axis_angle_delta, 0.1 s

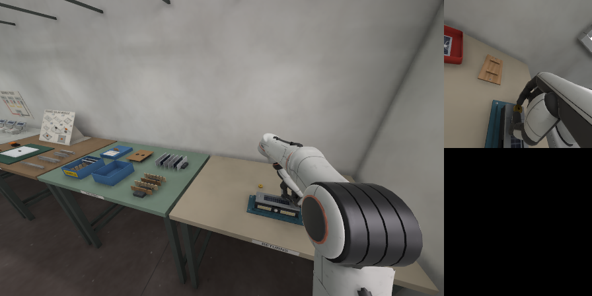R 549 -78 63, -2 -5 -100, -51 -86 5, 9, tips 24 44 155, 26 86 157, 9 64 89, -14 61 80, -31 59 72. Base. Camera 33 171 576, 88 14 -45, 15 -99 0

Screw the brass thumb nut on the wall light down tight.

position: 0.0 -0.1 0.0; rotation: 0.04 0.07 1.00 9.8; gripper: 1.0; thumb: 0.0 -0.2 0.0; index: -0.1 0.2 0.0; middle: 0.0 0.0 0.0; ring: 0.0 0.0 0.0; little: 0.1 0.0 0.0
